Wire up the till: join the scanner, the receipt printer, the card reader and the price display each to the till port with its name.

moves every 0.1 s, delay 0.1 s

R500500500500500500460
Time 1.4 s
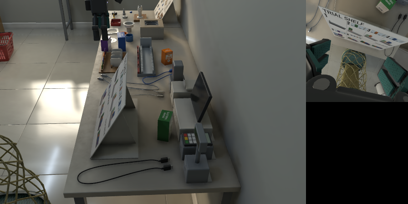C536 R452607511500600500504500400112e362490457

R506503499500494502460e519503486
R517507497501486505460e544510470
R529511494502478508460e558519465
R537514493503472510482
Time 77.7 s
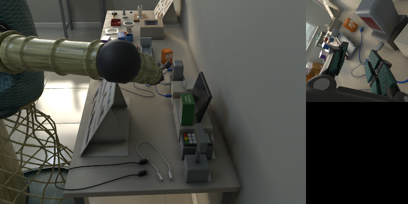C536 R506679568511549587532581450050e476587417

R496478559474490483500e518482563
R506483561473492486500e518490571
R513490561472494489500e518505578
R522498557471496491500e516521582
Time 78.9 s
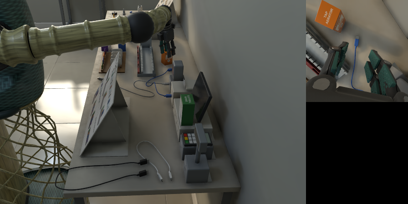C536 R524680626513599511557501418050e486598505

R502537499
R501529500
R501515500
R501505498
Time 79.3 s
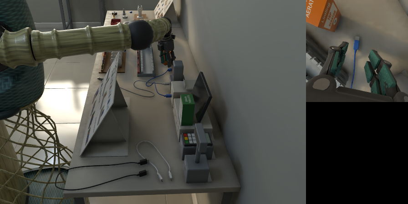C536 R525697627514599509557500418050e486606509

hold
hold
R498511501498496503475
R498522501495492506500
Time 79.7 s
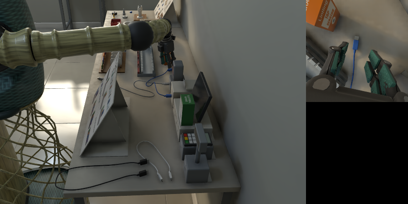C536 R525698626514599510557500418050e486607509

R499525501495491506500
R499521502496492505500
R499517501498496503500
R499513500499499501500
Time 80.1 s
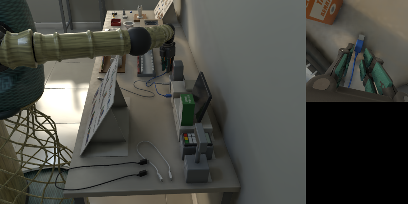C536 R524708627504600504567501426025e484615515

R500507500
R499503501
hold
R499503501500500500484
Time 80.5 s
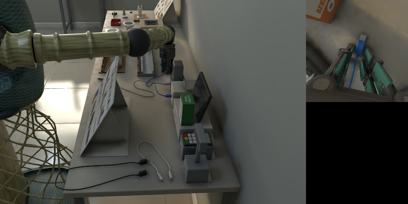C536 R524710627503600503567500426026e483617516

hold
hold
R500503500
hold
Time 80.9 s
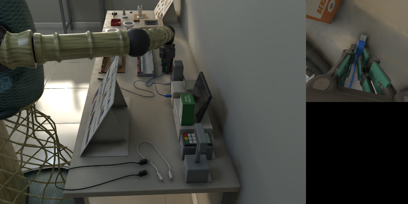C536 R524710627504600503567500426014e483617517

R500503500501500500494
hold
R500503499500500500500
hold
R500501499
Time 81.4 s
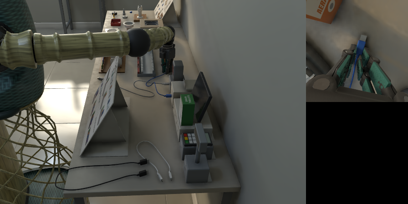C536 R524710627504600503567500426014e483617516

R500491499
R499477498
R497463494501501499500
R492455490502501498500
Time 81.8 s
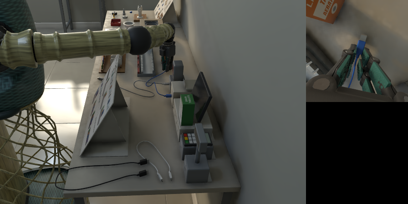C536 R524703626504600504567500426014e484614515

R488448483503502497500
R485442478503503496500
R484440475504505496500
R483441473504506496500e504461457
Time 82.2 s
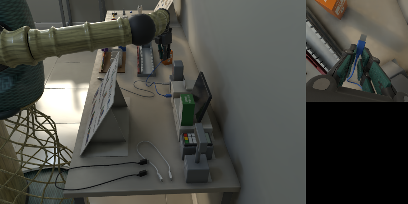C536 R518680618511599508564499423014e488598501

R483446467504506496500
R483452458503507497500
R482460450503508498500
R482464446502509498500
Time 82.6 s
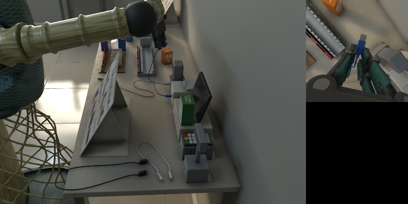C536 R511658602519597513555500417014e488581480

R482468444502510498500
R482471443502511499500e489481442
R483479440501513500500e488488442
R486491438500515501500
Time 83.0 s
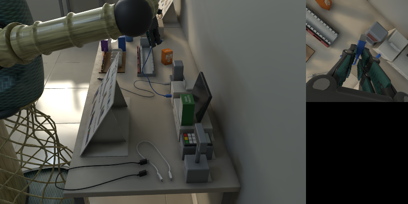C536 R503645581524596514544502410014e484570454

R492511439499517503500
R496530443497518505500
R499541446497520506500e494520466
R502545451497520506500
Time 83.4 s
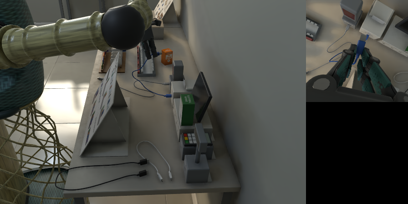C536 R499649555524597508521503402014e478570432

R508552467498512504500
R514558484
R516560495499501500500e508531504
R514554500e508529506
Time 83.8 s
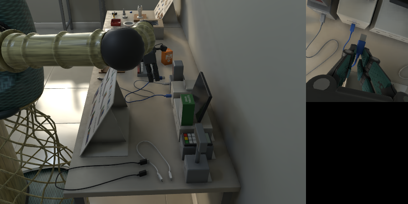C536 R502675540518598501502501400014e478581424

R511542500e506522506
R507528501e504515504
R503514501e502509502
R500504502
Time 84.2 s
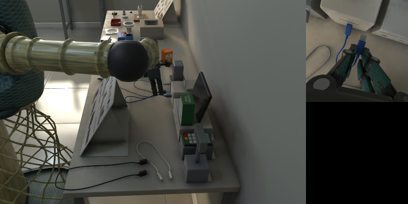C536 R507691539518598501502500400014e481591427

hold
hold
hold
hold
R501503489
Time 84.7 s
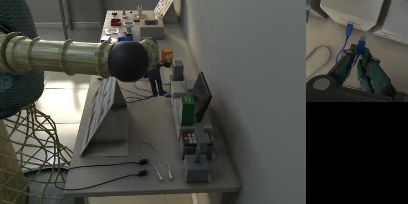C536 R507691540519598501502500400014e481592427

R502508476
R503514468500499500500
R503518466
R504520476e492512480
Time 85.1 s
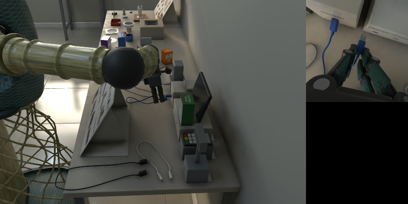C536 R508696529519598501503500400014e478593420

R504519487
R506512495
R508503499
hold
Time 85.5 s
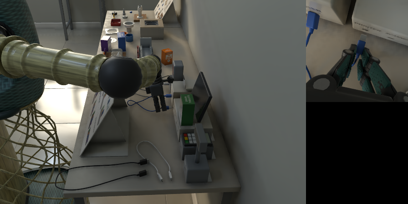C536 R510702523519598501503500400014e476597415

hold
R500500501
hold
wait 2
R501500501
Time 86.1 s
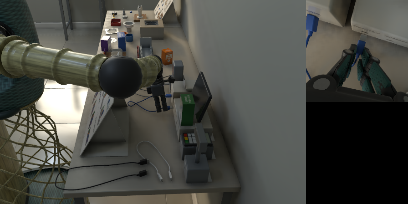C536 R511703523519598501503500400014e476597415

R504500501
R505500501
R505500501
R504499501
